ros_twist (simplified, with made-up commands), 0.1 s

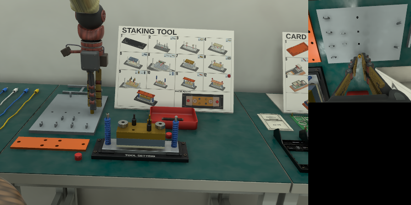R 750 64 850, 1 0 -100, 98 22 1, 15. Camera -103 -321 1246, 90 20 -39, 23 -97 4

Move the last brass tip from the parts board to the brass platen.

twist: {linear: {x: 0.000, y: 0.000, z: 0.000}, angular: {x: 0.00, y: 0.00, z: 0.00}}
gripper: {position: 0.000}
